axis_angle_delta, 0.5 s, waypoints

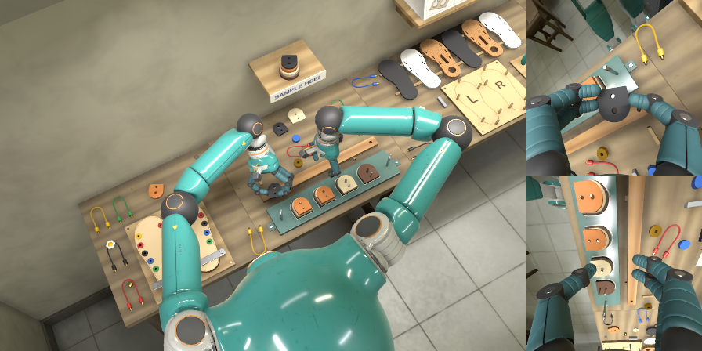R 380 -300 143, 0 -1 -100, 100 0 0, 50, tips 0 -34 145, 12 33 147, -12 33 146. L 385 -133 102, -52 0 -85, 54 77 -34, 36, tips 0 27 129, 12 -24 130, -12 -27 130. Base. Camera -220 137 1475, 44 -17 -88, -47 -88 -6

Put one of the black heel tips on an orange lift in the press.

right position: 0.0 0.0 0.0; gripper: 5.1; thumb: 0.0 0.0 0.0; index: 0.0 0.0 0.0; middle: 0.0 0.0 0.0
left position: -5.9 -6.1 -2.7; rotation: 0.48 0.19 0.86 24.3; gripper: 2.1; thumb: 0.0 -0.3 -0.1; index: 0.0 0.0 0.0; middle: 0.0 0.4 -0.1
base: 0.0 0.0 0.0
